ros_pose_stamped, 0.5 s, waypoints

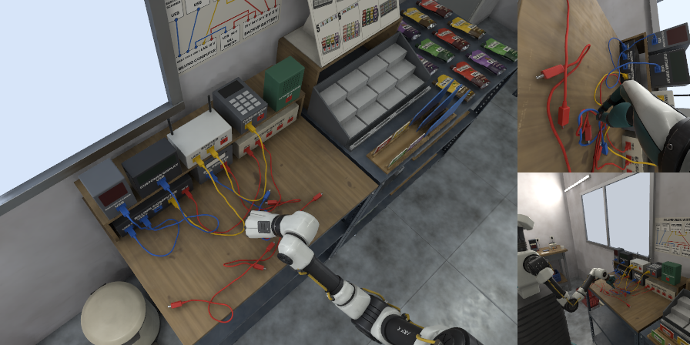R 547 -308 875, 31 -38 -87, 77 63 0, 0, tips 15 39 126, 17 53 126, 6 45 63, -10 43 56, -22 42 51. Base. Camera 327 85 1967, 26 -44 -86, -82 -57 5
pose: {position: {x: 0.5469, y: -0.3078, z: 0.8746}, orientation: {x: 0.413, y: 0.874, z: -0.111, w: 0.230}}
gripper: {position: 0.0000}
thumb: {thumb_x: 0.0152, thumb_y: 0.0395, thumb_z: 0.1258}
index: {index_x: 0.0169, index_y: 0.0527, index_z: 0.1260}
middle: {middle_x: 0.0064, middle_y: 0.0450, middle_z: 0.0628}
ring: {ring_x: -0.0104, ring_y: 0.0427, ring_z: 0.0558}
little: {little_x: -0.0218, little_y: 0.0416, little_z: 0.0505}
base: {forward: 0.0000, left: 0.0000, turn_left: 0.000}

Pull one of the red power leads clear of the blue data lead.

pose: {position: {x: 0.5473, y: -0.3080, z: 0.8786}, orientation: {x: 0.421, y: 0.876, z: -0.102, w: 0.210}}
thumb: {thumb_x: 0.0178, thumb_y: 0.0641, thumb_z: 0.1160}
index: {index_x: 0.0213, index_y: 0.0294, index_z: 0.1161}
middle: {middle_x: 0.0065, middle_y: 0.0450, middle_z: 0.0627}
ring: {ring_x: -0.0106, ring_y: 0.0430, ring_z: 0.0557}
little: {little_x: -0.0213, little_y: 0.0416, little_z: 0.0504}
base: {forward: -0.0001, left: 0.0001, turn_left: 0.000}
